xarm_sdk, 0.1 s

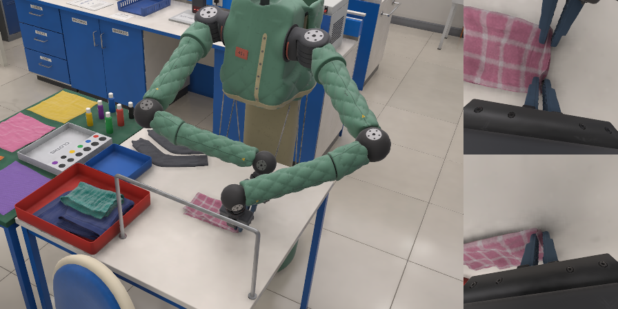R 635 266 16, 36 -6 -93, 1 100 -6, 10. L 719 270 16, -36 -6 -93, 0 100 -7, 9. Base. Camera 1940 864 1242, -74 -38 -56, -49 87 4
right.set_servo_cartesian([635.3, 266.4, 15.5, -176.1, 21.1, -179.3])
right.set_gripper_position(77)
left.set_servo_cartesian([719.5, 269.6, 16.0, -176.0, -20.8, 178.9])
left.set_gripper_position(67)
base.move(0.0, 0.0, 0.0)

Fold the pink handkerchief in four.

right.set_servo_cartesian([635.7, 263.2, 13.0, -176.2, 21.1, -179.3])
right.set_gripper_position(53)
left.set_servo_cartesian([719.0, 267.5, 13.4, -176.0, -20.9, 178.9])
left.set_gripper_position(44)
